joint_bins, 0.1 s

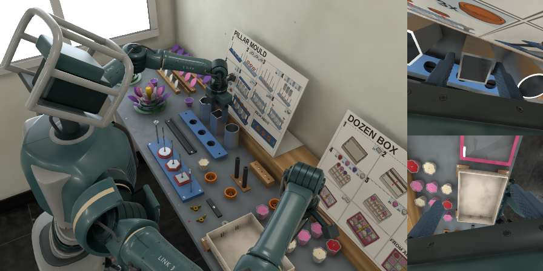R joints 139 73 -128 108 -75 95 -79, 395 -387 232, 0 0 -100, -94 -34 0, 110. L joints 93 35 -105 66 -82 78 -144, 581 264 82, 0 0 -100, 12 -99 0, 64. Torso joints 364. Base. Camera -9 -725 992, 35 66 -66, 88 -48 -1

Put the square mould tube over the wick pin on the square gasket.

128 128 128 128 128 128 128 255 128 128 128 128 128 128 127 150 128 128 128 128
